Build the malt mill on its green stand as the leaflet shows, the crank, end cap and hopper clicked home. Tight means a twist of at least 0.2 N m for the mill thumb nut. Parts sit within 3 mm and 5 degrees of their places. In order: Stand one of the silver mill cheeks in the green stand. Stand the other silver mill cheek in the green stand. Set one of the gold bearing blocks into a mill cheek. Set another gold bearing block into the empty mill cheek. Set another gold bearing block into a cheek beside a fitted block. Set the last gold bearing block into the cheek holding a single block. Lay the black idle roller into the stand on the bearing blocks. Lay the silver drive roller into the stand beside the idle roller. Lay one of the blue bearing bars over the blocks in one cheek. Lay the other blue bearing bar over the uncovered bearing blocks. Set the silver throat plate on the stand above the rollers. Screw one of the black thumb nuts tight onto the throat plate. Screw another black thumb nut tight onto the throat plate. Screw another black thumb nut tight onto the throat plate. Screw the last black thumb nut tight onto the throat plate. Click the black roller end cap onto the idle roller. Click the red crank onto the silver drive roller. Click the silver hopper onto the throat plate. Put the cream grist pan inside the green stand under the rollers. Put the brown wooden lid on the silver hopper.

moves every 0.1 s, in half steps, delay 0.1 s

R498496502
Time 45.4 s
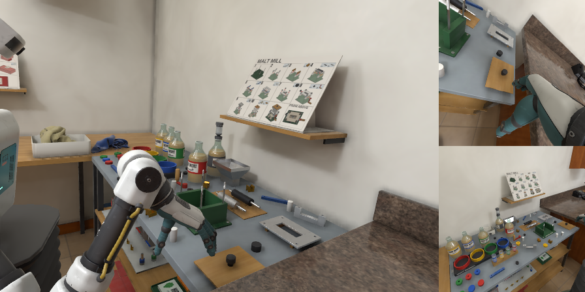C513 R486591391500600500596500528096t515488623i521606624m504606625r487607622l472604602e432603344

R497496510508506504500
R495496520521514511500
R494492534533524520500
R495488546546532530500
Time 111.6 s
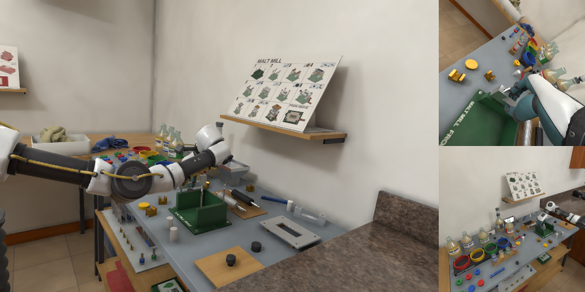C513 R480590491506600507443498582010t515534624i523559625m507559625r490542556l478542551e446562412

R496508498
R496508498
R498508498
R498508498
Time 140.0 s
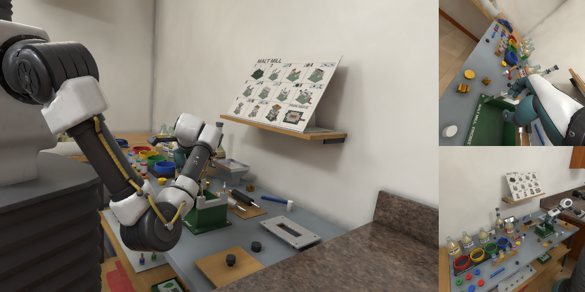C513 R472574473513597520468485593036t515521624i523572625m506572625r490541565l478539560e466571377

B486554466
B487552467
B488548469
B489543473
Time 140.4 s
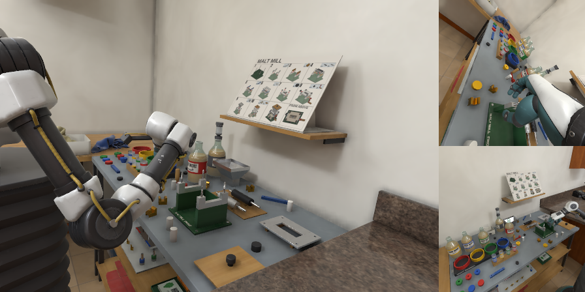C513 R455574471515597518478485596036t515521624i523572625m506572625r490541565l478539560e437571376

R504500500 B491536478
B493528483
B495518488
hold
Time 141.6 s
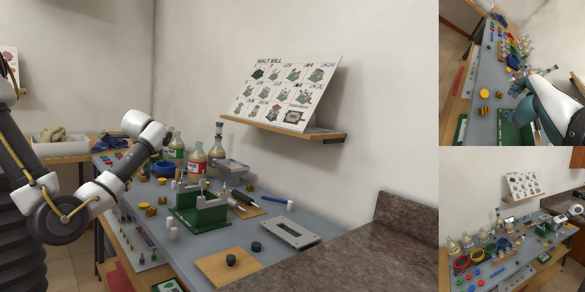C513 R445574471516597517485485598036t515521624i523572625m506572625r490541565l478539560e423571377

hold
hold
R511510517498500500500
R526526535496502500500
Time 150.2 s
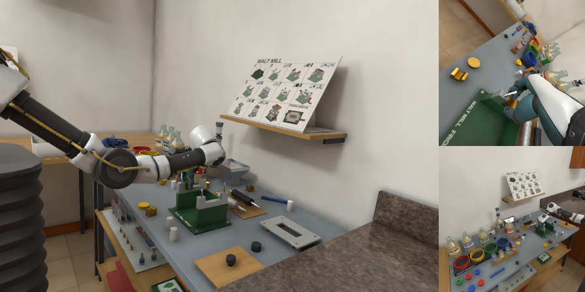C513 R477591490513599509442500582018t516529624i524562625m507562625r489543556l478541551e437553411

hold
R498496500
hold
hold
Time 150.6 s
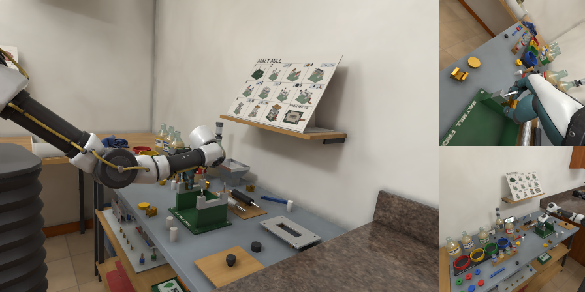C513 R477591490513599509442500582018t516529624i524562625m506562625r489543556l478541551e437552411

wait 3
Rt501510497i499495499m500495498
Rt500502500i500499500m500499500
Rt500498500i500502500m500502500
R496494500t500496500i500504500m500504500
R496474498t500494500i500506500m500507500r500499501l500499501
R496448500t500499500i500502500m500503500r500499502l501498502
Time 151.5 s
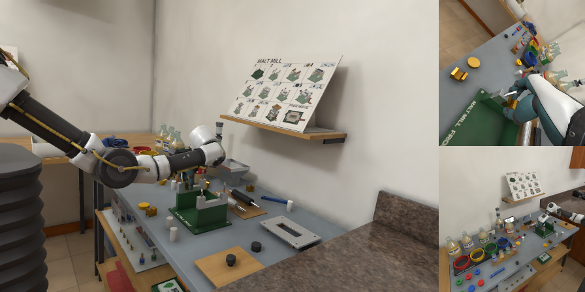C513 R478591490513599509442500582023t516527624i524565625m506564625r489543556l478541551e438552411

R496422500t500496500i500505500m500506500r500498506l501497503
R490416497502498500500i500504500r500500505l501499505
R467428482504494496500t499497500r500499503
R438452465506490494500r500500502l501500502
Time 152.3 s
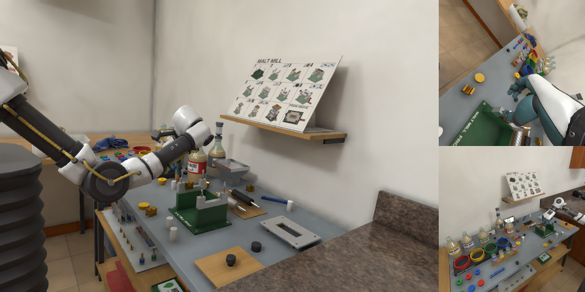C513 R460578481517597516434500575036t515521624i524572625m506572625r490541563l479539558e430564398

R424590460504488498500r500500502l500500501
R442588469502490498500
R463576480r500499501
R479556487
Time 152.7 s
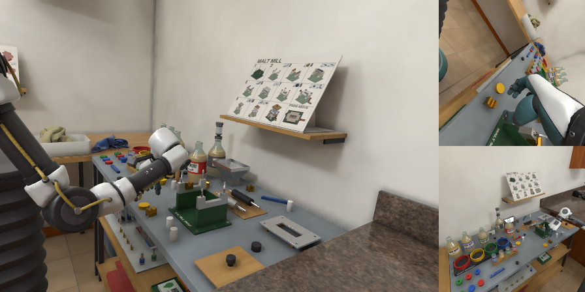C513 R448594474518596519429499570036t515521624i524572625m506572625r490541565l478539559e421572389

R492532494
hold
hold
hold
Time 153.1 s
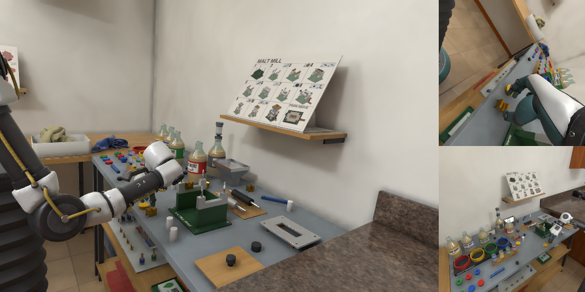C513 R445602472518596519428499569036t515521624i524572625m506572625r490540566l478539559e417574386

hold
R500514504498498500500
R504530508
R507538510
R506534508
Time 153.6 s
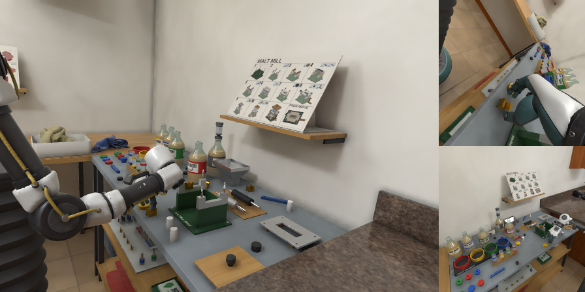C513 R446607473517597519427500569036t515521624i524572625m506572625r490540566l478539559e416574388

R504530506
R502526506t500505500i500495500m500495500
R500516504
Rt500505500i500495500m500495500
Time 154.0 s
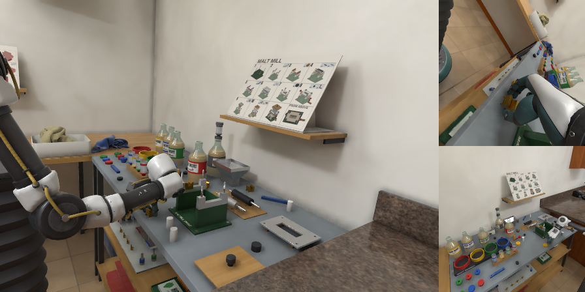C513 R447612475517597519427500569029t515524624i524569625m506569625r490540566l478539559e416574389

R500500500t500505500i500494500m500495500
Rt500504500m500495500
Rt500505500i500494500m500495500
Rt500499500i500494500m500497500
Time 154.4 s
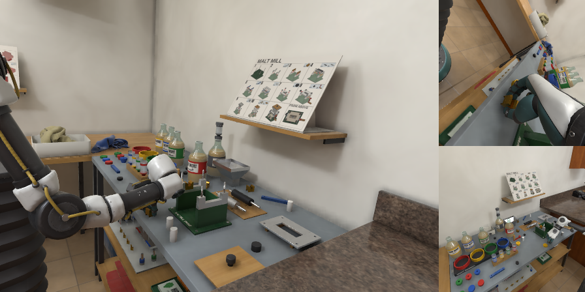C513 R447612475517597519427499569021t515528625i524565626m506564626r490540566l478539559e416574389

Ri500493500m500500499
R500502498498500498500t500505499i499496499m500497499
R500502498t501514497i499496498m500495498r500500498l501501499
Rt502521494i498493497m500492497r500500497l501501497
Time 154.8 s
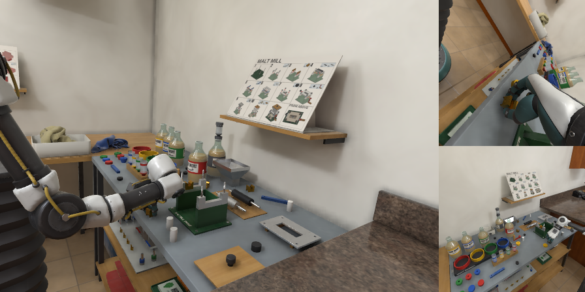C513 R447612475518597519427500569020t515527625i524562626m506563625r490540566l478539559e416574389

Rt502520494i499492497m500492497
R498488500i498491497m499491496r500500497
R498468500r500500497l500500498
R500438504500500500500t501515496i499492498m499492497l500500498
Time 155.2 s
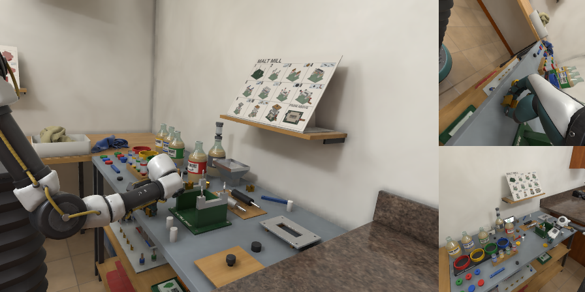C513 R448610475518597518427500569018t515530624i523563626m506563625r490540562l479540556e416574389

R504414508502500502500t501513497i499493498m500493498r500500497l500501498
R507394512t501514496l501501498
R509376510502502502500t501516495i499492497m500492497r500501497l500501498
R518368505t502518494i499491497m500491496l500501498
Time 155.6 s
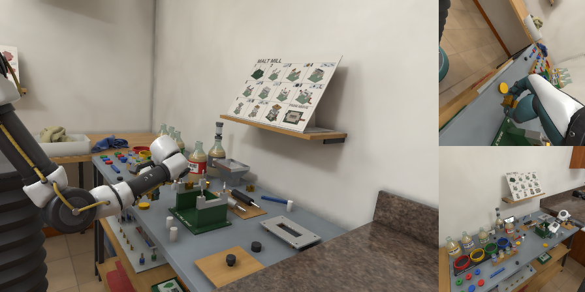C513 R449591476517597520428499569018t515529625i524562626m506563626r490540559l479541553e422570392

R532366496498504498500t502519494r500501498
R551376489498506496500m499491496r500501498l500501498
R573390484496508496500t501518494
R593404479496510498500
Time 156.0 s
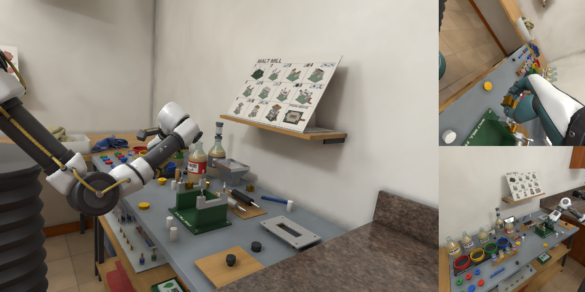C513 R457570475519597518430500571018t515530624i524562625m506562625r490542556l478542551e432563395

R603418476498512498500r500502500
R609430472500514498500
R612438466500516500500
R610468462502516500500
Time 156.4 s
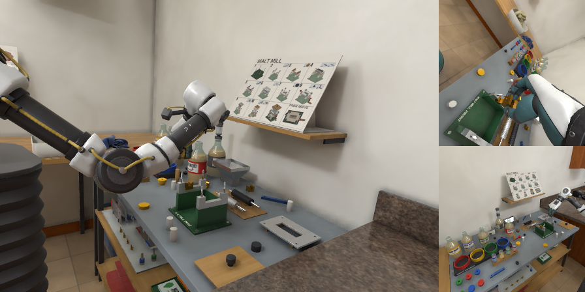C513 R478555470521597515436502577018t515529624i524562625m506562625r490543556l478542551e445550396

R602512462504516502500
R578562470504514500500
R543600480
R513612487500504498500
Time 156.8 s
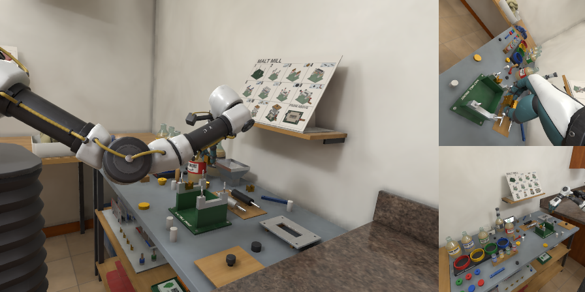C513 R498563463521597515444499583018t515529624i524562625m506562625r490543556l478542550e451543390

R495602490
R492578492
R492556494
R494532498
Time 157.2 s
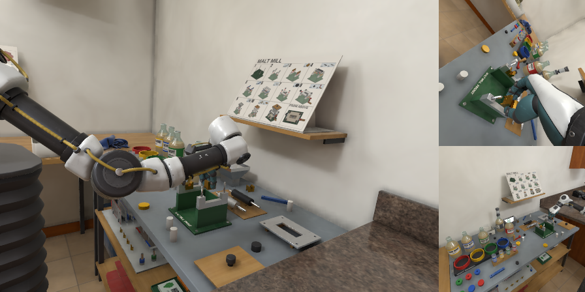C513 R497579461521597515445499583018t515529624i524562625m506562625r490543556l478542550e447549387

R496514498
hold
hold
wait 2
R496496500500500498500
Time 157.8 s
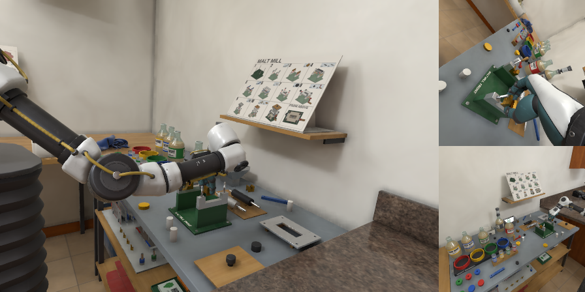C513 R497582461521597515445499583018t515529624i524562625m506562625r490543556l478542550e446550387

R498498500504496496500
R498500500504496494500
R498502500
R496502500
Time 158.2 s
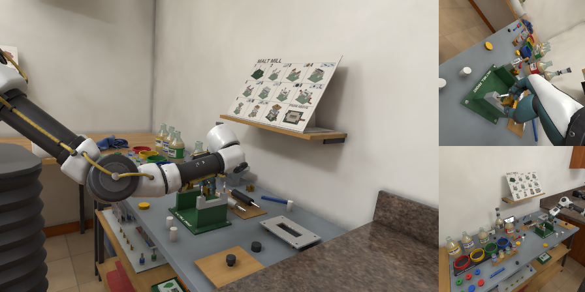C513 R497583461524596517443500582018t515529624i524562625m506562625r490543556l478542550e446551386

R496502500
R496502500
R498500500
R498500500
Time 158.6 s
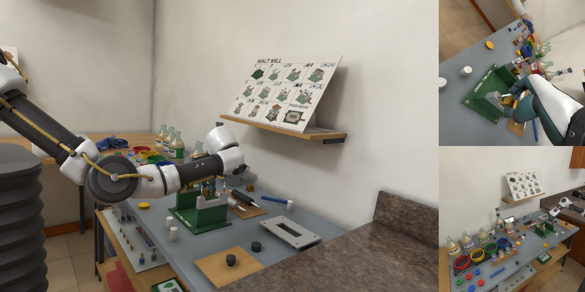C513 R497584461524596517443500582018t515529624i524562625m506562625r490543556l478542550e445551386

R498500500
R496502500
R496504498
R496504498
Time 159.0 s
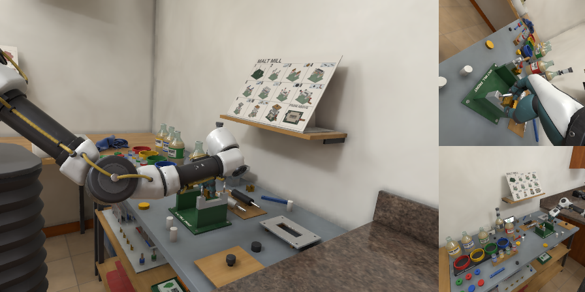C513 R497585461524596517443500582018t515529624i524562625m506562625r490543556l478542550e445551386

R496506498t501518495m500490496
R494508498
R494508498
R496508498
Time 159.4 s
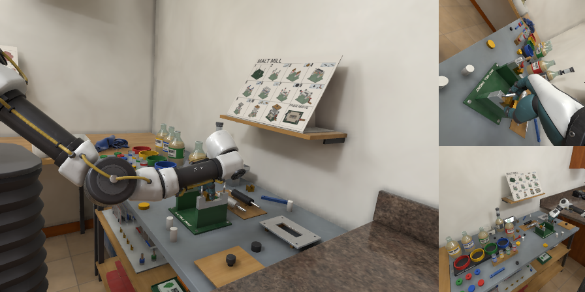C513 R497588461524596517443500582018t515529625i524562625m507562625r490543556l478542550e445552386

R496508500
R496506500
R496504500
R498502500
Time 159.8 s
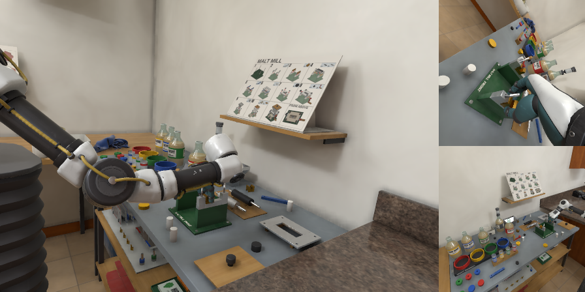C513 R497590461524596517443500582018t515529625i524562625m507562625r490543556l478542550e444553386

R498504500
hold
hold
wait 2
R496500500500498500500t501509498i499496499m500495498
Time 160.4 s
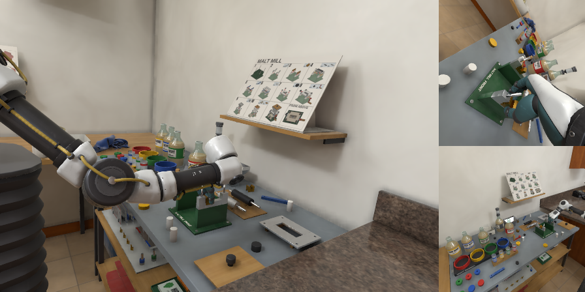C513 R497590461524596517443500582018t515529625i524562625m507562625r490543556l478542550e444553386

Rt501500500i500499500m500499500
Rt500498500i500502500m500502500
R498494498t500496500i500504500m500505500
R498474498t500494500i500508500m500508500r500499502l500499501
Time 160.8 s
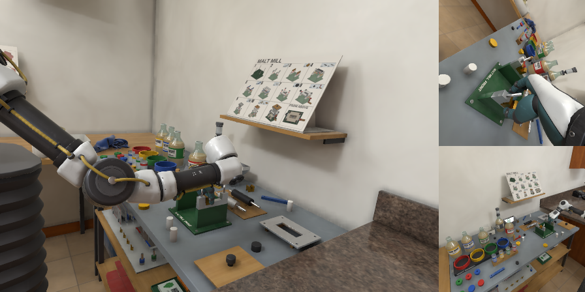C513 R497591461523596517443500582023t515526625i524564626m507564625r490543556l478542550e444553386

R496448498t500499500i500502500m500502500r500500503
R494426498502500500500t500496500i500506500m500506500r500498506l501498505
R490418495r500499504l501499504
R471420484504496504500r500497504l501499506
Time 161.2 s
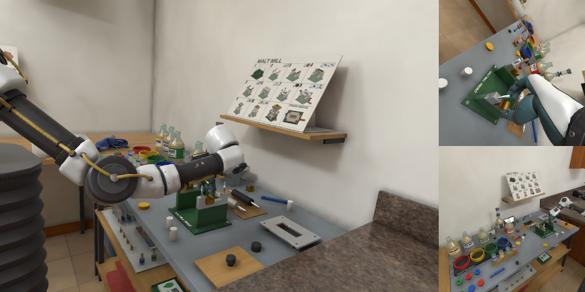C513 R496579460523596518443499582034t515522625i524571626m507571625r490542561l479540554e446550385

R452430473506494506500r500498504l500499504
R446456467506492508500l500499504
R450478473504492508500l500500502
R469492484r500501501
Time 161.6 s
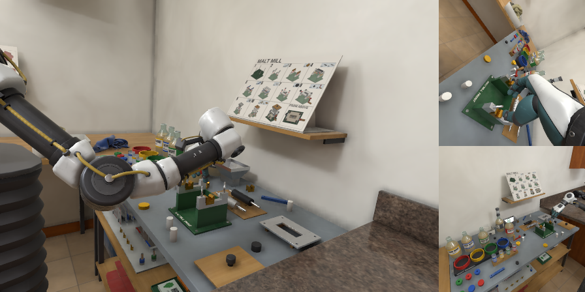C513 R488570456519596522440494579037t515521625i524572626m507573625r490540565l478539559e447550378

hold
R496496500
hold
hold
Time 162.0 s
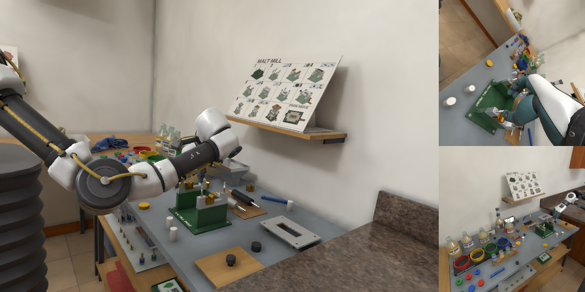C513 R486569455517596523438493578037t515521625i524572626m507573625r490541566l479539559e446551375

B502500503
B507502511
R498498502 B515504522
B524506534
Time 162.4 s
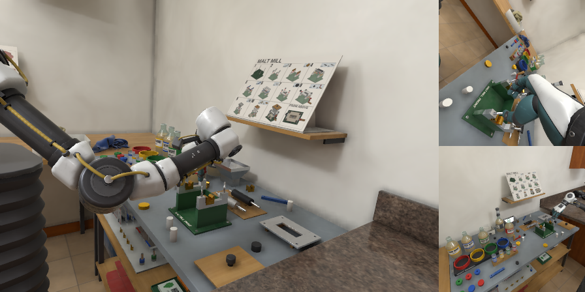C513 R485569461517596524436492576037t515521625i524572626m507573625r490541566l479539559e448551381

B531508544
B537510553
B541512560
B545513565
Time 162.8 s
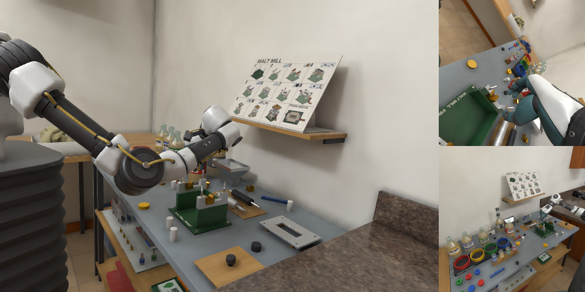C513 R483569491513596525427492568037t515521625i524572626m507573625r490541566l479539559e455551402

B545513566
B545513566
B543513564
B540512559
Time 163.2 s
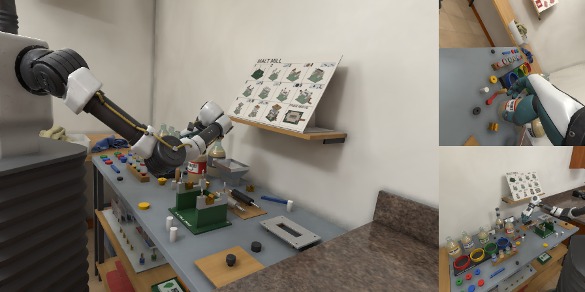C513 R472570536508596527415493552037t515521625i524572626m507573625r490541566l479539559e462551442

B536510552
B529508542
B522506533
B514503521
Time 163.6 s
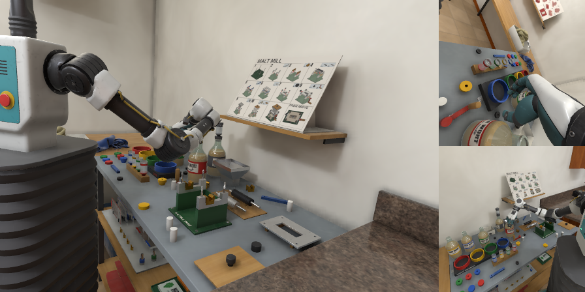C513 R457570569504596528408493538037t515521625i524572626m507573625r490541566l479539559e462551479

B507501510
hold
hold
hold
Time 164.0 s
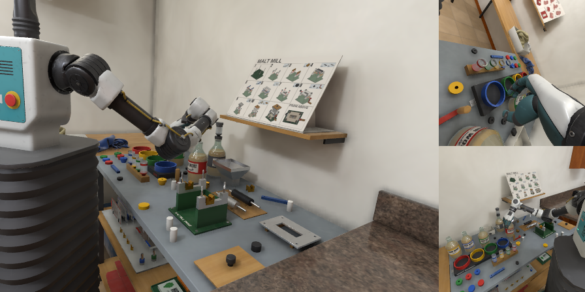C513 R456569571504596529407493536037t515521625i524572626m507573625r490541566l479539559e462551482

hold
hold
hold
hold
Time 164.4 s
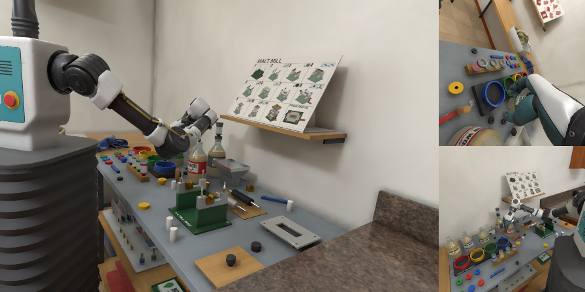C513 R456570572503596528407493536037t515521625i524572626m507573625r490541566l479539559e461551483

hold
R473498479
R452506461498500498500
R462532436492496498500
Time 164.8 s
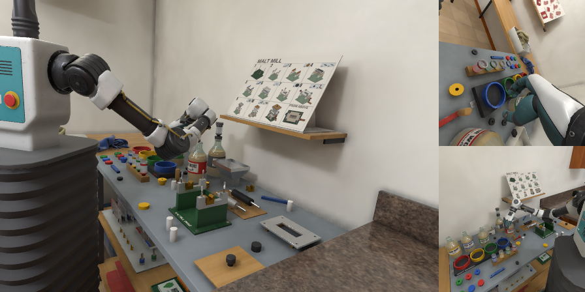C513 R453570570504596528407493536037t515521625i524572626m507573625r490541566l479539559e461551482

R496560424486494499500
R540580426484494501500
R573586436484494501500
R597584443486496501500
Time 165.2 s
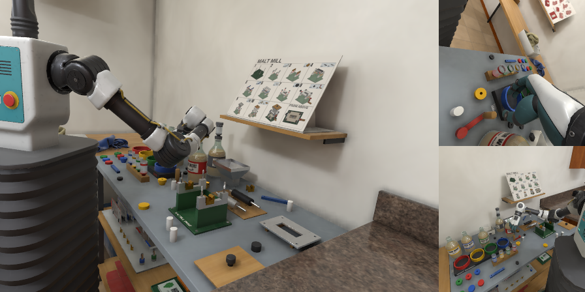C513 R454582556503598520406496534037t515521625i524572626m507573625r490541566l479539559e464553469

R603576448488498499500
R612566456490500497500
R614554468
R606536490498502496500
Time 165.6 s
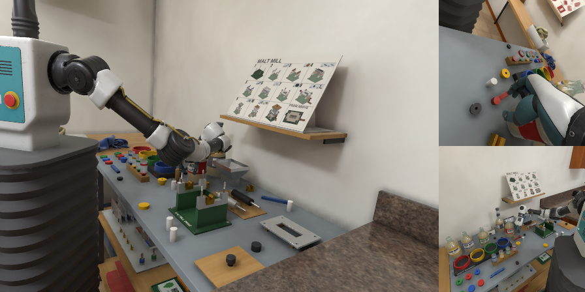C513 R476597546503599513406499533037t515521625i524572626m507573625r490541566l479539559e467550465

R587518511502504496500
R557504523
R533498524
R511494515
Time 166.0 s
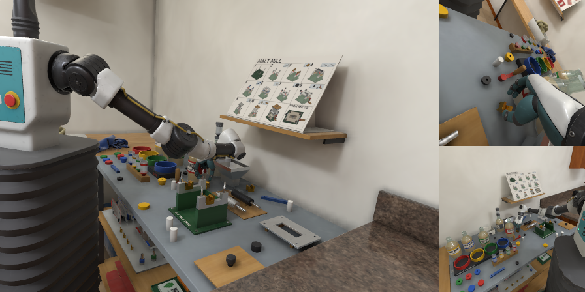C513 R492602547504599513406500534037t515521625i524572626m507573625r490541566l479539559e468546474

R502494506
hold
hold
hold
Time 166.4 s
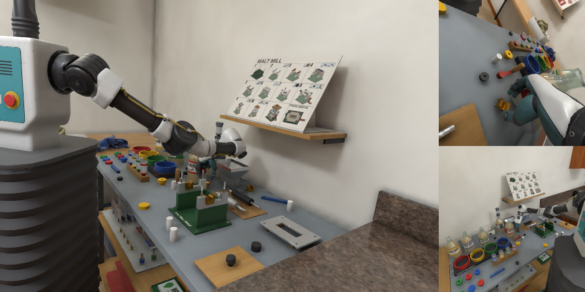C513 R493601549505599513406500534037t515521625i524572626m507573625r490541566l479539559e468545478

hold
hold
R496496498
R494496498
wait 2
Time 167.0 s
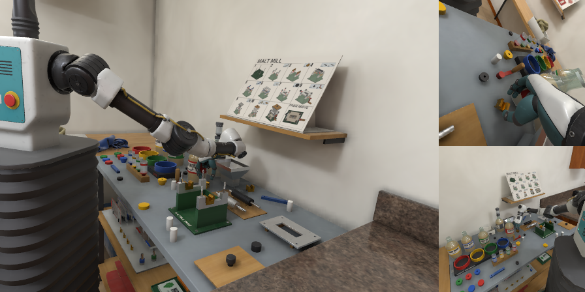C513 R493601549505599513406500535037t515521625i524572626m507573625r490541566l479539559e468545478

hold
R498512502
R496530506502498502500
R496538508
R498534506500500500500
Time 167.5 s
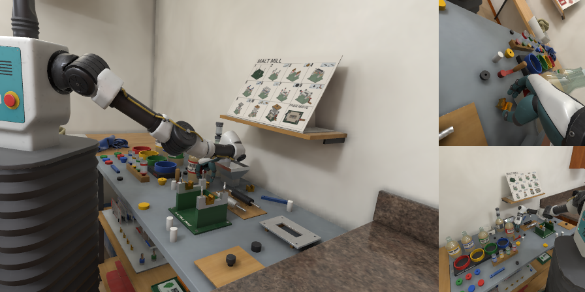C513 R493607550504599514406499534037t515521625i524572626m507573625r490541566l479539559e466545481

R500530504
R498526502t500507500i500494500m500495500
R498514500
Ri500494500m500495500
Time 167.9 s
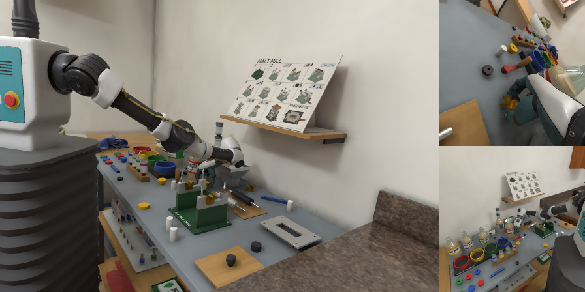C513 R493612551504599513406499534028t515525625i524568626m507569625r490541566l479539559e465545485

Rt500506500i500494500m500495500
Rt500506500i500494500m500495500
Ri500494500m500495500
Rt500501499i500498499
